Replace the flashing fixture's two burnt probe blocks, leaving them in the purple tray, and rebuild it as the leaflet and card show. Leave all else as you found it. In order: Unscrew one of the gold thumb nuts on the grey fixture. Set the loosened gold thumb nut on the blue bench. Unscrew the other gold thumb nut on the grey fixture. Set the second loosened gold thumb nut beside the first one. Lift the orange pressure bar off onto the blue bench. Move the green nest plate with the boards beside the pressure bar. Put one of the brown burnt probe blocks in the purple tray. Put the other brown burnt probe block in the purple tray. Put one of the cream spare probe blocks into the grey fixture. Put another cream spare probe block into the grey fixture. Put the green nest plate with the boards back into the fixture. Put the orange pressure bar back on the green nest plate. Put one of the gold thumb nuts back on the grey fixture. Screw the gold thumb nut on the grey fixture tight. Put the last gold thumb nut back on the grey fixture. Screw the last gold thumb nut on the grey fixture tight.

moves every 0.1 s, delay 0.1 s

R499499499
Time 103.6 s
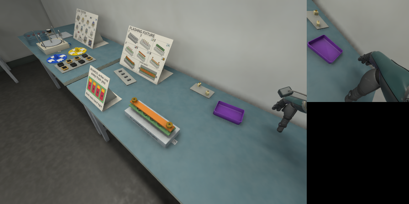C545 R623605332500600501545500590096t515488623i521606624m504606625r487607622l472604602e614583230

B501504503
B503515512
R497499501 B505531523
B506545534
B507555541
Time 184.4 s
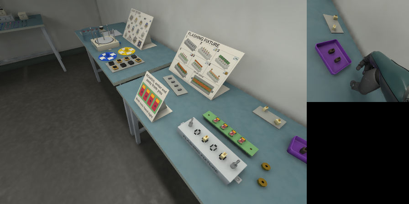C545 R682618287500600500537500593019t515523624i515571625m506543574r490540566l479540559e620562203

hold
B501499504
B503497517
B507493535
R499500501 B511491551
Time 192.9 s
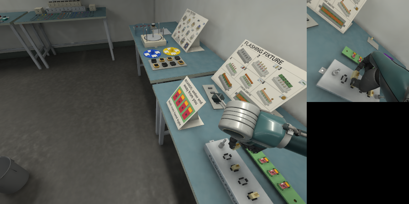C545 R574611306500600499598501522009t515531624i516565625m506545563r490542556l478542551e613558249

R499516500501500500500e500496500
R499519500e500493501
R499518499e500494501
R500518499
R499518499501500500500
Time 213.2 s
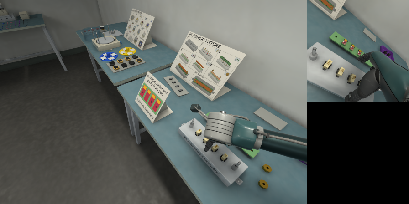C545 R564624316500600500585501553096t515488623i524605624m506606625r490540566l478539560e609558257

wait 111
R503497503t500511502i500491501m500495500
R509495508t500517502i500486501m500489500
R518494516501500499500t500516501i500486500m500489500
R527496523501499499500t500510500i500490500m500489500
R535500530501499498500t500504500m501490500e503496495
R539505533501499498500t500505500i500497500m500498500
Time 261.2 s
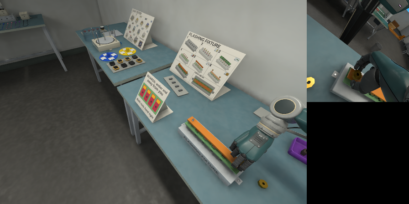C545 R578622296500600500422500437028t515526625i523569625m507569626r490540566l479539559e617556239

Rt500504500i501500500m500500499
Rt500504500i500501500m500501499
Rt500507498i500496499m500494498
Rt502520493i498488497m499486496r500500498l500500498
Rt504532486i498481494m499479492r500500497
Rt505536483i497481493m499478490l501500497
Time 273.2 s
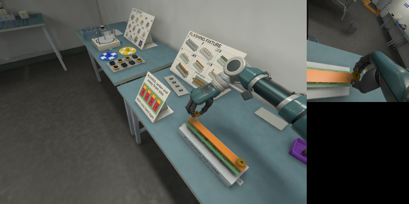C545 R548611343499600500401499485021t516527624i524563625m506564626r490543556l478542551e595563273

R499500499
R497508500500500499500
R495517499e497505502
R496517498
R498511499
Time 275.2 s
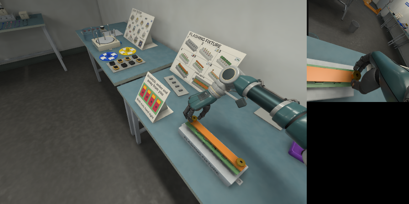C545 R547619343500600500401500485028t515524624i524566625m506569626r490543556l478542551e594566273

Ri500504500r500498504l500498504
R499500500r500499506l501498506
R504500505r500499505
R509501512m500499500r500499505l501500504
R510501515r500500502l500500502
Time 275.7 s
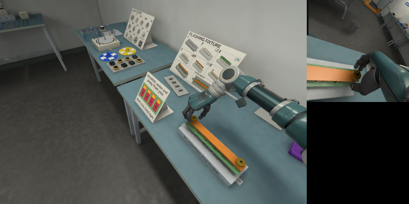C545 R548620345500600500401500485038t515521624i524574625m506574625r490540564l479539558e592567275

R509501515r500500501
R511501511i498492499
R515501506i498489499
R518501498i499487499
R519501490i500485499
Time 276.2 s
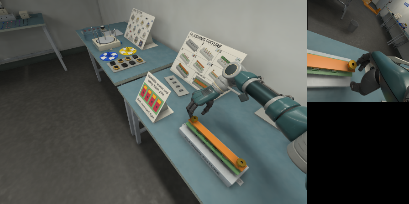C545 R553620350499600500401499485042t515520624i523582626m506573625r490540566l479539559e589567278

R516500476i501486499e521497483
R510500464i502492499
R500499468i501501500
R491502478i501506501m501504501
R484501490i501507501m501502501
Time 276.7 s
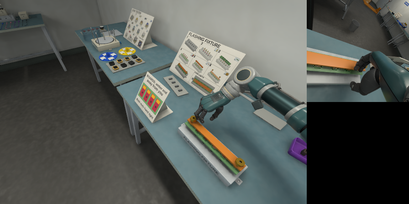C545 R559620340499600500401500485033t515520624i523566624m506572625r490540566l479539559e599566268

R482500496
R483500503
R487500511i500501500
R490500520
R493500528
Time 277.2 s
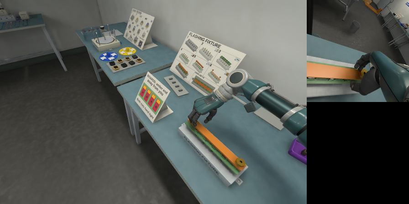C545 R552620339500600499401500484038t515521624i524573625m508574626r490540566l479539559e598567270

R499500527m498494498
R505500520m498493498
R511499511i498493499m499498499
R515499505i499490499
R518500498i499488499m501501501
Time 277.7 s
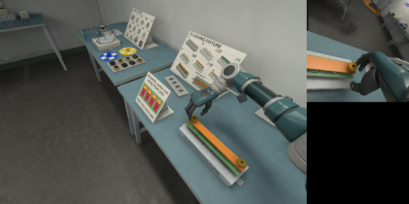C545 R552620350499600500401499485042t515520624i523582626m506572625r490540566l479539559e589567278

R519500490i500486499e510496493
R517500476i501485498
R513500463i504489499
R502500467i503499500
R492502476i501505501
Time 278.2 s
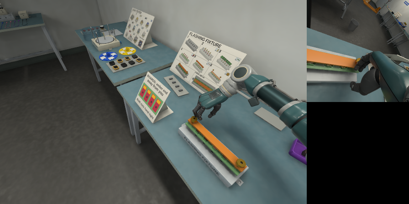C545 R559620341499600501401499486033t515520624i523566624m506570625r490540566l479539559e599566268

R485501490i500507501m500502500
R482500497i500506501
R484500503
R487499510
R490499520
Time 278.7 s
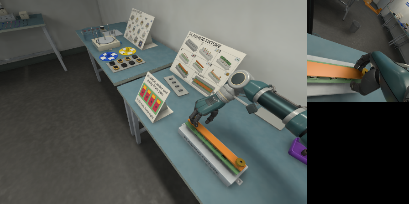C545 R552621338500600500401500484037t515521624i524573625m507573625r490540566l479539559e598567270

R492499528
R499500527m498494499e478497520
R505500520m499493499e484495514
R511499511m500498500
R516500504i498491499
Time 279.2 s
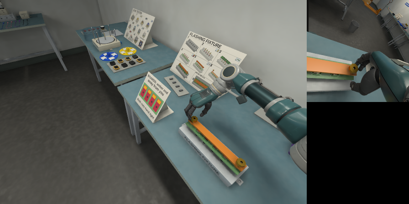C545 R551621349499600500401499484041t515520624i525580626m506572625r490540566l479539559e589567278

R518500497i499488499m500501500
R520500490i500485498
R518500477i502484498
R513500464i503487498
R502499466i502499500
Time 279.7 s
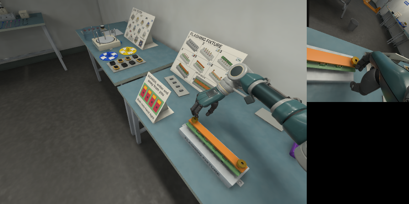C545 R558621346500600500401500486035t515520624i522568624m506573625r490540566l479539559e594567273

R493502477i501505501m501504501e512500488
R485501490i501507501
R482500497
R483500503
R487499511
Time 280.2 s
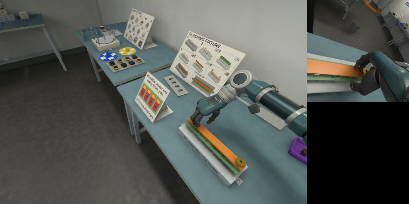C545 R553621337500600500401500485037t515521624i524573625m506573625r490540566l479539559e599567268

R490499520
R493500528
R497500522m498494499
Ri499498500m499494499
R502499501i498495500m500498500
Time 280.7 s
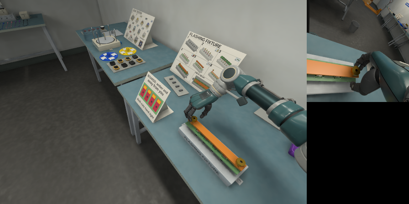C545 R550621346499600499401499484040t515521624i525578625m506574625r490540566l479539559e592567276

Ri498494500
R502500501i498492499m500501500
R504500505i498491499m500501500
R506500510i499489499
R511501510i499488499
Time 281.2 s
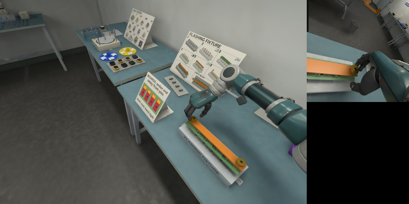C545 R550621348499600500401499484041t515520624i524580626m506573625r490540566l479539559e590567277

R516501505i499486498
R519500497i499485498
R521500489i500485498
R516500477e520498484
R509499469i501504501e527498475
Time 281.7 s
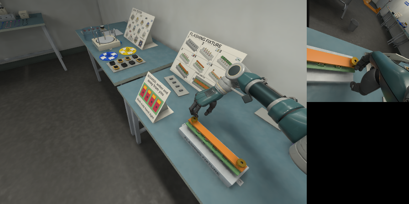C545 R558621348500600500401500485034t515520624i522565624m506573625r490540566l479539559e594567273

R500500470i501508501e522499478
R491502477i501508501
R485501488m501503501
R483500496
R484500504
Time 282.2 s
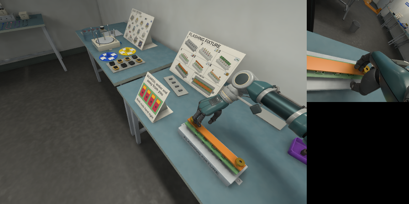C545 R555621337500600500401500485037t515521624i523573625m506574625r490540566l479539559e600567267

R486500511
R490499520
R492499527m498499500
R492500517m498494499
R492501499m498493498
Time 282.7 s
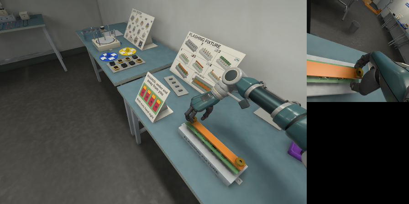C545 R550621345499600499401499484041t515521624i524577626m506576626r490540566l479539559e592568275

R494500490m500498499
hold
Rm501501501
hold
hold
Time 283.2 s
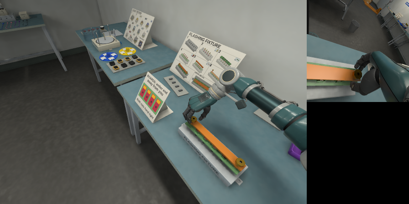C545 R548621343500600500401500485037t515520624i523573625m506573625r490540566l479539559e594568273

hold
R499500499500492500500t500504500i500496500m500495500
R499500500500485500500t500505500i500495500m500494500
R497500500500488500500i500495500m500494500
Rt500504500i500495500m500500499
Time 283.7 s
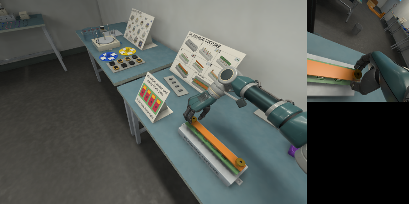C545 R547621343499600500403499474032t515523624i523570625m507571626r490540566l479539559e591568276

Rt500504500i500495500
Rt500504500i500498500
Rt500504500i500500499
Rt501504499i500496499m500498500
Rt502516495i499489497m499491498r500500498l500501498
Rt502521493i498486497m499489497r500500497l501500497
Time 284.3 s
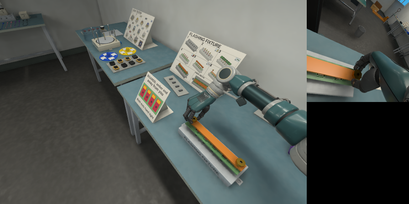C545 R547621343500600500404500471024t515529624i524567625m507570625r490540566l479539559e590568276

Rt503523492i498485496m499488496l501501497
R499499500500504500500t503525490i498485495r500500497l501501498e502496499
R499499500500523499500t503526490i497485495m500488495r500500497l500500498e517496487
R499499499500543499500i497485495l500500498
R499499499500553500500t503529488i497483494m500486494r500500497l500500498
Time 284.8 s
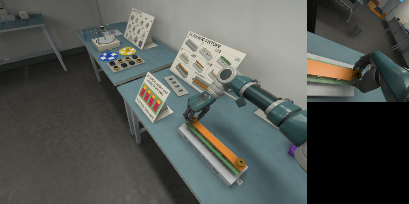C545 R547622343500600499400500492020t515531624i524565625m505568625r491540561l479540555e598567270

R499499500501554500500t504534485i497480493m500484494l500501498e530484469
R498498500501548500500t505535483i496479492m500482492r500501497l500501498
R498498500501540500500m500483493l500501498e513475486
R499498501500536500500
R499498501500535500500t504532486i496481493m500485494r499501499l500501499
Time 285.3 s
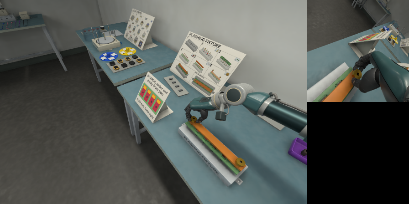C545 R547622343500600499428500569019t515531624i525564625m506568625r491541557l479541552e607557260

R498499500501535500500t504535484i496480492m500483493r499501499
R498499500501534499500t504535483
R498499501500537499500i495480492r500501499
R499498501500545500500t504533485i495481493m499484494
R499498501501544500500t504529488i496483494m499486495r500501499l500500499
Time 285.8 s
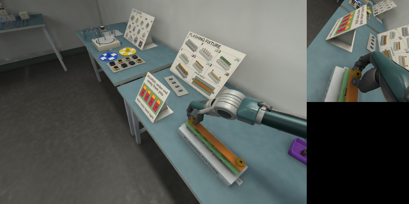C545 R546622343500600499485501599020t515531624i525564625m507568625r490542556l478542551e606554262

R500498501501527499500t504532486i496481493m499485494e494550503
Rt505536483i496480492m500483493
hold
hold
Rt502523491i496488496m499490496
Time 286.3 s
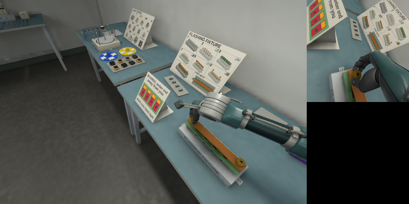C545 R546622343500600500517500599019t516530624i526563625m507567625r490543556l478542550e604566263

Rt500504499i499498499m499498499
Rt500499500i500501500m500501500
Rt500499500i500501500m500502500
Rt499499500i500502500m500502500
Rt499499500i500502500m500503500
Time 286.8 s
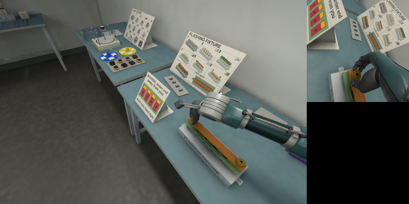C545 R546621343500600501517499599025t516527625i526566626m506569625r490543556l478542550e604566263

Rt499492499i499507499m500507500r500499502l500499502
Rt500491499i499508499r500499503l500499503
Rt500494500i498506500m500503500r500498507l501498506
Rt500499500i499502500m500499500l501499503
R498500499500492500500r500499503
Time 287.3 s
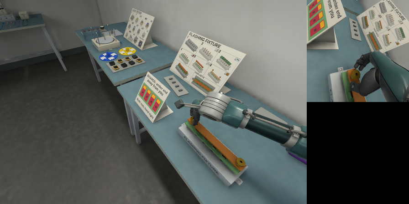C545 R547621343500600501517499599041t515519624i524574625m506575625r490541561l478540555e604566263

R499500499499473500500t500501500i500499500r500500502l501499503
R500500499499458500500r500500502e512486486
R500499499500456501500r500500502
R500499500501460501500r500500502l500500502
R500499500501462501500
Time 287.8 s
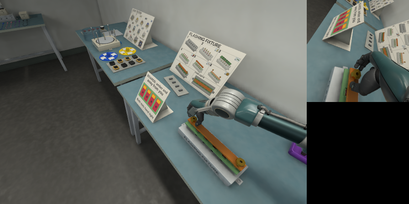C545 R546621343500600499462501592038t515520624i524573625m506574625r490540565l479539558e608562258

R499499500501463501500
R499500499500463501500
R499500499500469500500e491521508
R499499499501483500500
hold
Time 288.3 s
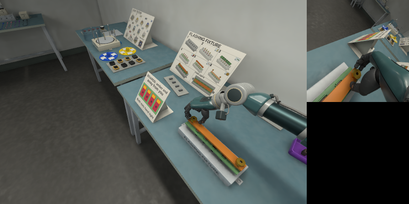C545 R547621343500600500416500554038t515520624i524573625m506574625r490540566l479539560e606568260

R499500499
hold
hold
hold
hold
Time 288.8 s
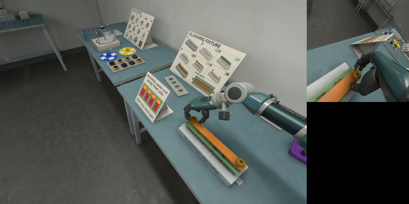C545 R547621343500600500415499553038t515520624i524573625m506574625r490540566l479539560e606568260

R499500499
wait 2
R499500500
R499500500499498500500t500501500i500499500m500498500
R499500500499483500500t500504500i500496500m500496500
R499500500500468500500m500496500
R498499500501473500500t500504500i500496500m500496500
R498499499500488500500t500503500i500496500m500496500
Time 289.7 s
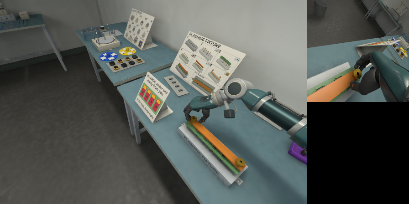C545 R547622343500600500405500532032t515523624i524570625m506570625r490540566l479539560e602570264

Rt500503500i500496500m500496500
Rt500503500i500496500m500501500
Rt500503500i500501500
Rt500503500
Rt500504500
hold
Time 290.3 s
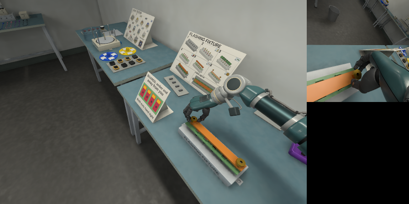C545 R547621343500600500402500522026t515528624i524569625m506570625r490540566l479539560e601571265

Ri499498500m500498500
R498500500500502500500t501514495i499491498m500492497r500500498l500500498
R498500499500514500500t502526490i498485496m500486495r500500497
R498500499500528500500t503530487i498485495m500485494l501500497e515492483
R498499499501536499500t503525491i498488497m500488496r500500497
R498499500500537499500t504526490i498486496m500487495r500500497l501501497
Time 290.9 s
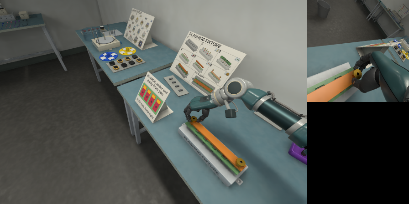C545 R547622343500600499409500541021t514531623i524567625m506568625r490540563l479539557e604570262

R498499500500531500500t505530487i497484495m499485494
R499499501501524500500t505532486i497483495m499484494r500500497l500500498
R500499501501520500500l500500498
R500498501500519500500t505534485i497482494m500484494r500501497l500500498
R501499501500519500500t505535483i497481493m500483493l500501498
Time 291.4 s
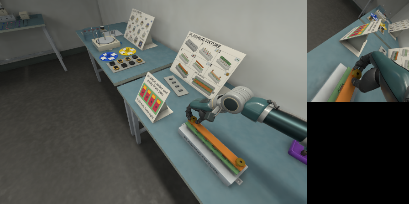C545 R547622343499600500444500583021t515531624i524567625m506567625r490540559l479540553e608564257

R501499502500519499500
R501499501500519499500r499501499l500501499e499498502
R501499501500519499500
R501499501500519500500
R501499501500519500500r500501499l500501499
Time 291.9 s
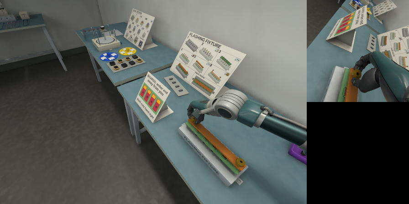C545 R547622343500600500471500596020t515531624i524566625m507567625r490542557l478541552e608564258

R501498501500520499500
R501498501500520499500e494499509
R501498501500520499500
R502498501500519499500t508536483i497483494r500501500
R502498501500519499500
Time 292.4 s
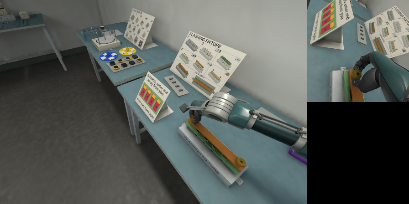C545 R546622343499600501508499600020t513531624i524566625m507567625r490542556l478542551e605565261

R502498501500520499500
R502498501499520499500
R502498500499520499500
R502499500500520499500t511536482
R503499500500521499500e488500513
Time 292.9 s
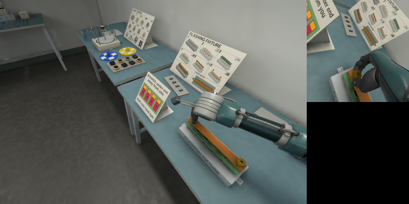C545 R546622343499600500537500593020t512531624i524565625m507568625r490543556l478542551e602567266

R504499499499521499500
R504498499499519499500t507534483m498481492
R504498498499513499500
R504498498499507499500
hold
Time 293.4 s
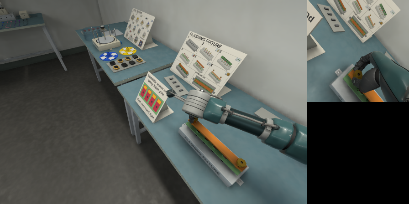C545 R546622343499600501563500578018t514533623i523563624m506568625r490543556l478542551e596568271

hold
Rt505520493i499493498m499489496
Rt500502500i500499500m500499500
Rt500499500i500501500m500501500
Rt500499500i499501500m500501500
R503500498t499500499i499501500m500502500
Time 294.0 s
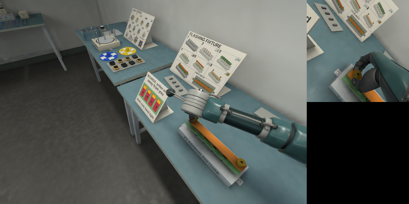C545 R546621343500600501564499577023t515529624i524565625m506569625r490543556l478542551e596568271

Rt499499499i499501499m500503500
Rt499491500i500508500m500508500r500499502l500499501
Rt499484500i500516500m500512500r500500504l501498505
Rt500480500i500520500m500515500r500499503l500498504
Rt501488500i500511500m500509500r500498506l501498504
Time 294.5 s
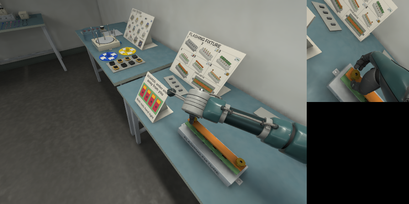C545 R547622343500600501565500576047t514517624i524578625m506580626r490543559l478540554e596568272

Rt501496500i500503500m500502500r500498505l501498503
Rr500500503l501499503
R499496499r500500502
R499487499r500500502l500500501
R496478498500501500500l500500501
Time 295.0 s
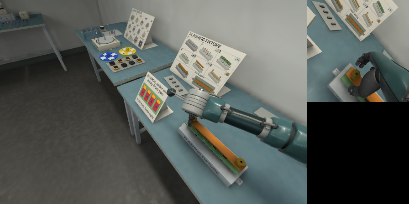C545 R547621343500600500565500576061t515509624i524585625m506585626r490541564l479538558e596568272

R491472495500503500500
R483469490500506500500l500501501
R472465483500510500500e485477516
R463465477500513500500e477462523
R460465476500515499500
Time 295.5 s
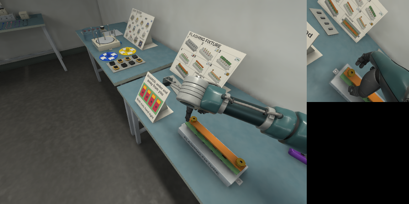C545 R540607339499600501571500570060t515509624i524585625m506585626r490541566l479539559e592561276

R466469478499513499500e470453518
R476474484499509500500e479451509
R487481491499506500500e487465503
R494491496e494486501
R498498499
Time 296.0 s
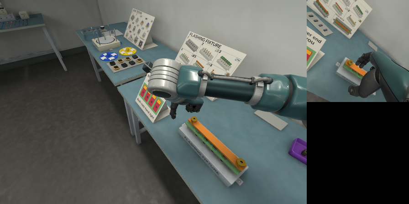C545 R526592330500600500584499555060t515509624i524585625m506585626r490541566l479539559e581539283

hold
hold
hold
hold
hold
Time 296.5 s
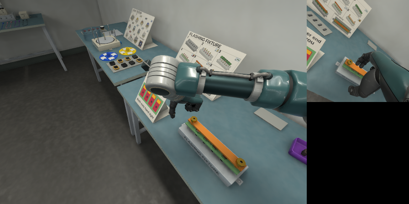C545 R526592329500600500584500554060t515509624i524585625m506585626r490541566l479539559e580539283

hold
hold
hold
hold
